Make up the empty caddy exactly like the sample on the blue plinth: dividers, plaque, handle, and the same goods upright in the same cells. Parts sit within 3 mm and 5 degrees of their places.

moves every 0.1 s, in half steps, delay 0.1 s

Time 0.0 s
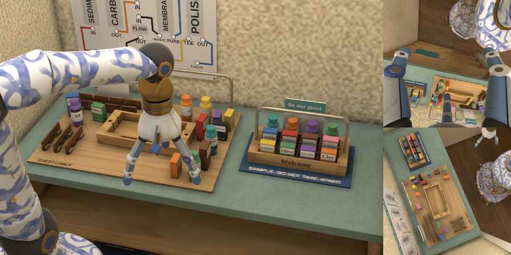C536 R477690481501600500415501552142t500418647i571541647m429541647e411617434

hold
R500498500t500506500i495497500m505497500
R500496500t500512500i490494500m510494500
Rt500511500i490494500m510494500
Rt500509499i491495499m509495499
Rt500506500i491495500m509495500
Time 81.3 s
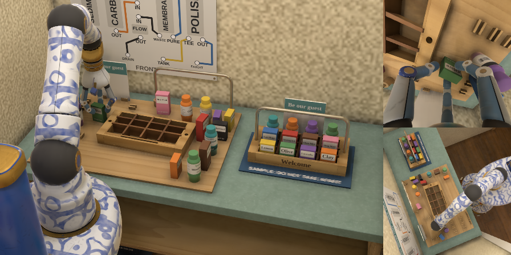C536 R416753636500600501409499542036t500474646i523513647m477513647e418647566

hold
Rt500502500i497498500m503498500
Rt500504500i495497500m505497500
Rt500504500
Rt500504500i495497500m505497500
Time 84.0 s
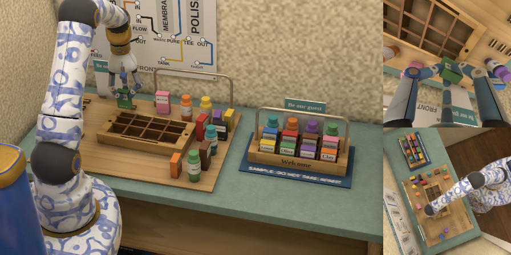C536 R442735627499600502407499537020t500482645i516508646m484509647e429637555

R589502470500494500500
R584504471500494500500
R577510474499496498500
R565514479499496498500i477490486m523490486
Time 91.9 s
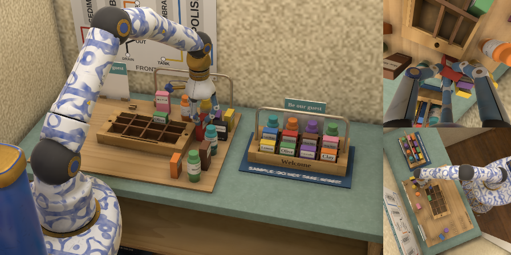C536 R497747606500600501544499590021t500483646i518509646m484508646e446645556

R497432500500502500500
R494410502500506500500
R484400503500516500500
R474404503498528501500
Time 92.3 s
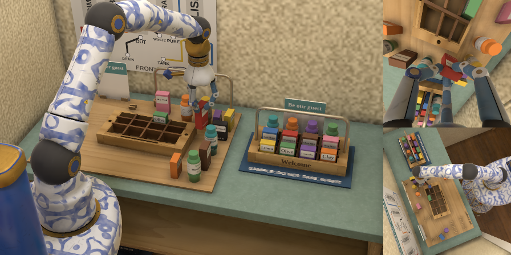C536 R497732607500600501546499589021t500483646i518509646m484508646e443640552

R463420505498544501500i477489486m523489486
R452444508498554501500
R447468507498558501500
R447488507500560500500
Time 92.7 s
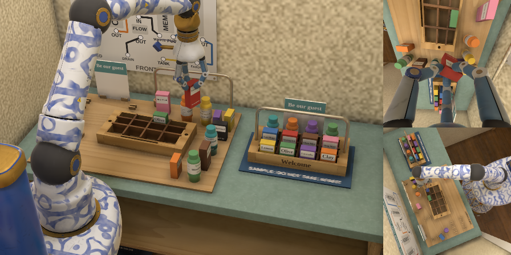C536 R489715607500600501571499570021t500483646i517509646m484509646e436634548

R447498507500560500500
R445500508498560501500
R447500507498560501500i476490487
R445504506500562500500m524490487
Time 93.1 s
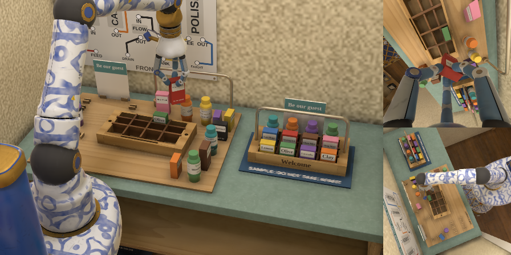C536 R477713609500600501595500531021t500483646i517509646m484509647e428631547

R445512506500562500500
R448524506498558501500e464500506
R458542505500546500500e469506512
R467558504500534500500t500514493m525489486
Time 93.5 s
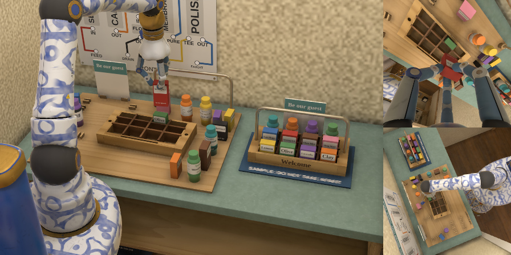C536 R465716610500600501599500485021t500483646i517510646m484509647e420630547

R484550500500520500500
R496532501
R500516500
hold
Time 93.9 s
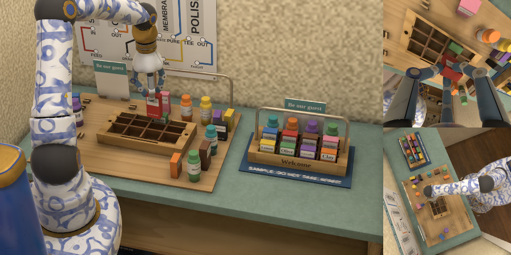C536 R460727611500600501595500468021t500483646i517510646m484509647e417632550

hold
Ri476489486m525490485
hold
hold
R500506497500500497500
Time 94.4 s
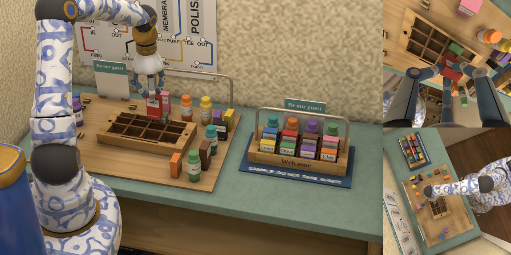C536 R460728611500600501595500469021t500483646i517510646m484509647e417632550

R500516497501498494500
R500534497
R500552497
R502558499502500499500
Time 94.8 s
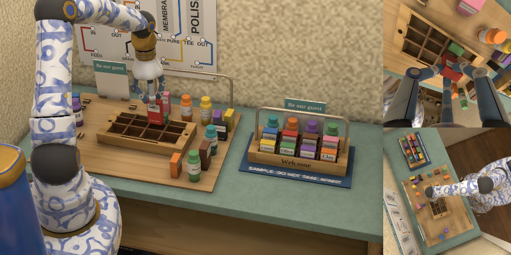C536 R460734611502600501595498469021t500483646i517510646m484509647e417633551

R500552500
R499540498
R500528500i476490486m526491485
R500514500
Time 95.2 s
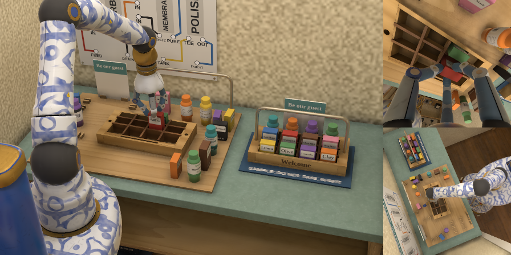C536 R460744611503600501595498469021t500483646i517510646m484509647e418637556

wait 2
Rt500510495i481493491m519492490
Rt500503498i493497497m507497497
Rt500499500i501500500m499500500
Rt500499500i501500500m499501500
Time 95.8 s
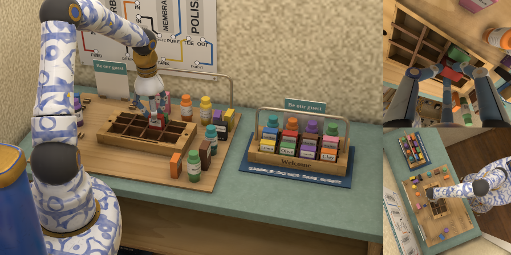C536 R460745611503600502595498469023t500482646i518511647m483510647e418637556

Rt500499500i501501500m499501500
Rt500498500i501501500m499501500
Rt500496500i503502500m497502500
hold
Ri501501500
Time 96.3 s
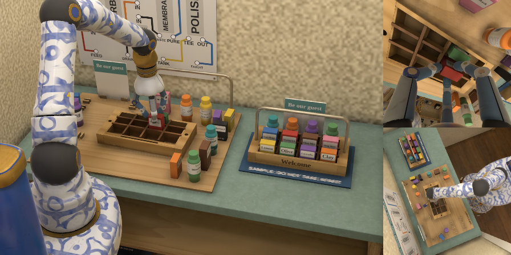C536 R460745611503600502595498469030t500479646i521512647m480512647e418637556

Rt500498500
Rm500500499
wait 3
R500482500t500498500i501500499m498501500
R501464502500496500500
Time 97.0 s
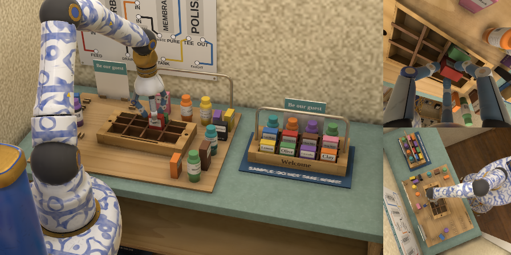C536 R460745611503600502595498469033t500476646i522513647m479512646e418637556

R513456510498474501500i501500500
R526458523497452500500
R538470531497436500500
R539484533498430501500
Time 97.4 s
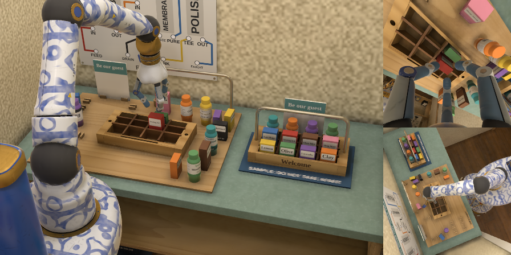C536 R464735614503600501600497495036t500474646i523513647m477513646e420636554

R540490534498428501500
R540492534498426501500
R539494533498428501500
R540494534500426503500
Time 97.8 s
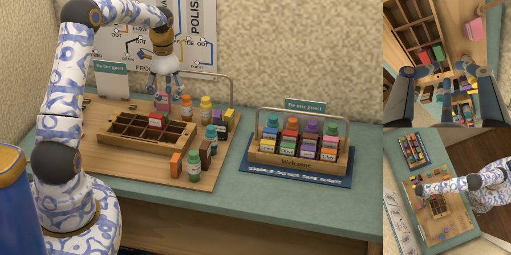C536 R473733622502600501587498549036t500474646i523513647m477513646e429640558

R539494533500428503500
R538496531500430500500
R535502528500436500500
R531508526501446502500
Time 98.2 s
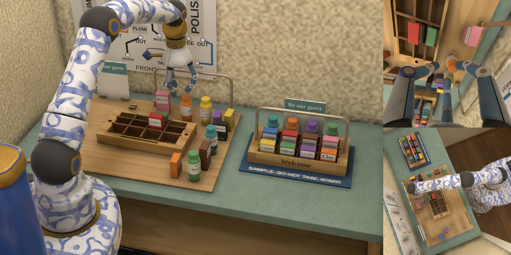C536 R482732629501600500549500587036t500474646i523513647m477513646e439648562

R522514518501464502500
R512518508500480500500
R503512503502492499500
R500504500502498499500
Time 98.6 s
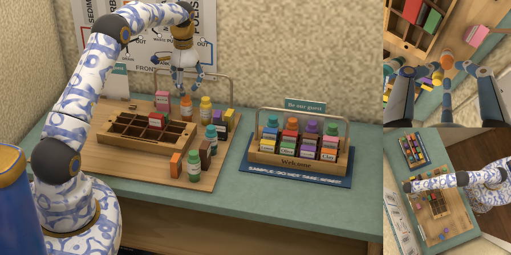C536 R486735632500600500527500596036t500474646i523513647m477513646e444654565

hold
hold
hold
R500508500
R502518499
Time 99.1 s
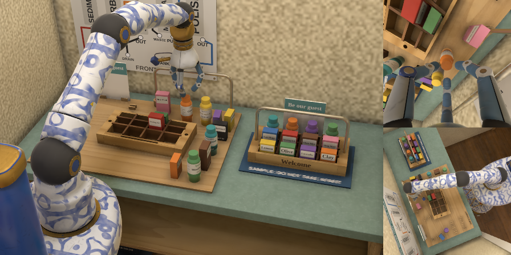C536 R486735632500600500527499596036t500474646i523513647m477513646e444654565

R502526499
R500530500503500500500
R499524498
R500516497
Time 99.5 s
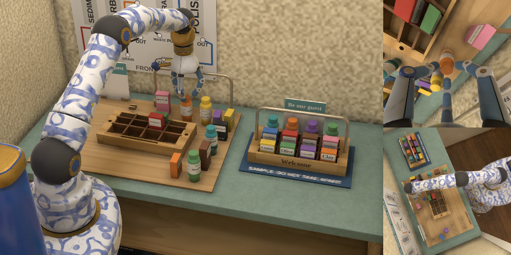C536 R486741632500600501527499596036t500474646i523513647m477513646e445655565

R502508499
hold
R500500500
hold
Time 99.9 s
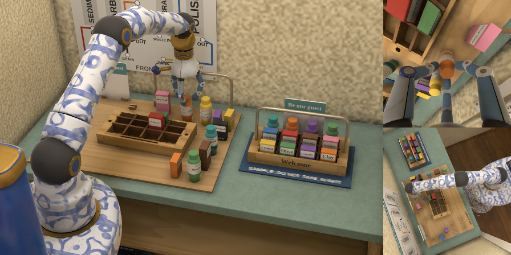C536 R486743632500600502527498596036t500474646i523513647m477513646e445656565

Rt500502501i497499500m502499500
Rt500504500i495498500m504498500
Rt500504500i495498500m504498500
Rt500505500i495497500m504498500
Rt500504500i495497500m504498500
Rt500505500i495497500m504498500
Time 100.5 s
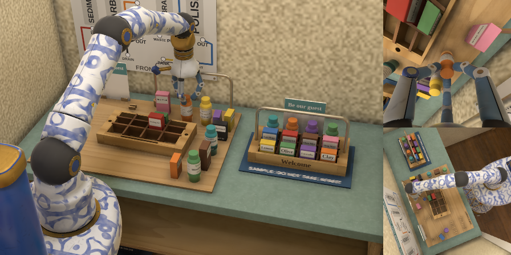C536 R486743632500600502527498596027t500479646i518511647m481511646e445656565

Rt500503499i496497498m503498499
Rt500509496i489493493m511494494
Rt500514492i481489488m518490489
Rt500516492i480488487m520489488
Rt500513493i483490490m516491491
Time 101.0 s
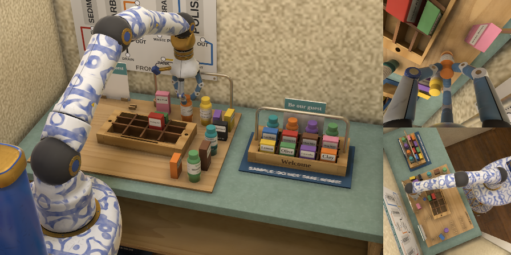C536 R486743632500600502527498596022t500481646i516509646m483510646e445656565

Rt500510496i486492493m513492494
hold
Rt500511495m513492493
Ri487491493
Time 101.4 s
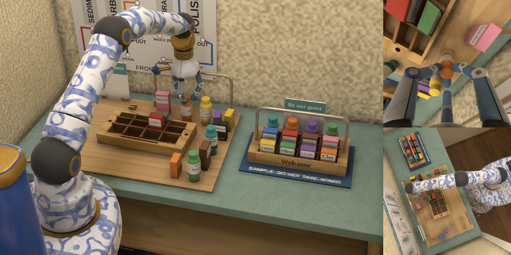C536 R486743632500600502527498596022t500481646i516510646m483510646e445656565

R500496500
R500482500
R500464500
R497440497
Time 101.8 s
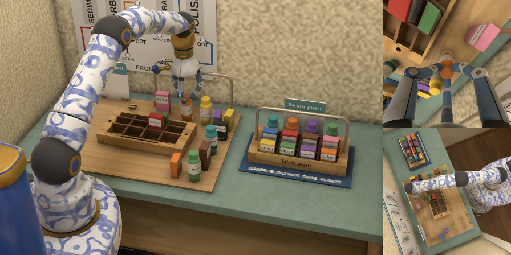C536 R486742632500600502527498596022t500481646i516509646m483510646e445655565

R494418492t500512495i485491492m514492493
R488410482t500514494i484490491m516491491
R481410469500502500500t500515493i482489489m518490490
R467426452t500516492i481488488m519489489
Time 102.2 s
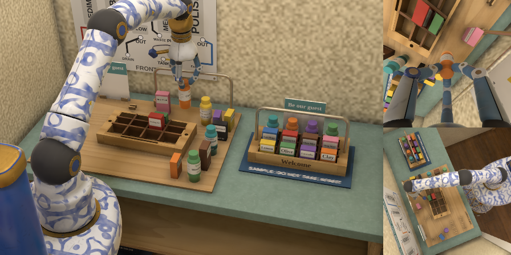C536 R485725630500600502527498596022t500481646i516509646m483510646e442648561

R456444436498502501500
R450468425
R446488420498502501500
R439496418498504501500
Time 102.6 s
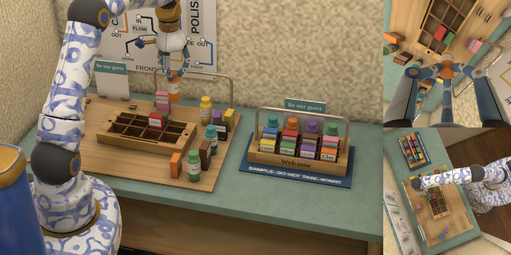C536 R476713616501600502528498596021t500481646i516509646m483510646e435633547

R437502425
R446526449497504500500
R459550474
R475562492497502503500
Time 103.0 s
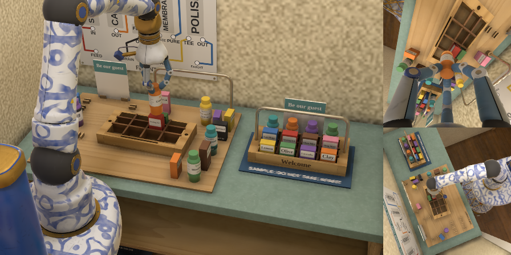C536 R463715601501600502531497595021t500481646i516509646m483510646e426624533

R489562496
R496548498
R499530498
R500514500
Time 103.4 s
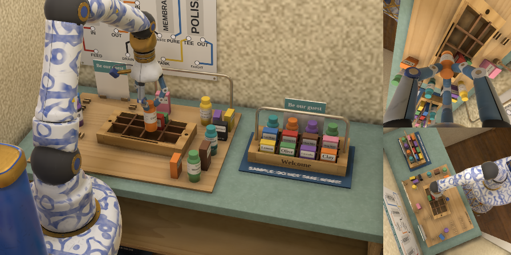C536 R460728600500600501531499595021t500481646i516509646m483510646e427626537

hold
hold
hold
hold
R499512498502502499500
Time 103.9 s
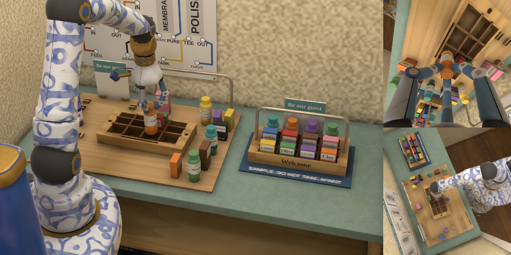C536 R460730600500600501531499595021t500481646i516509646m483510646e427626538

R499528498
R500538500e499510521
R500542500e500514523
R499538498e502512519
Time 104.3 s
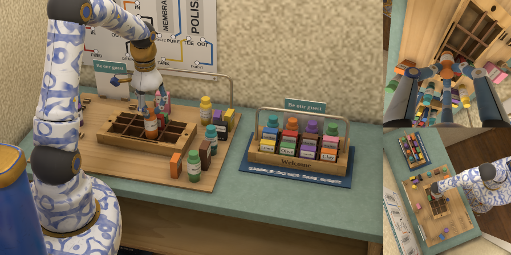C536 R460735600500600502532498595021t500481646i516509646m483510646e427627540

R500526497
R500512500
hold
Ri482488489m518488489
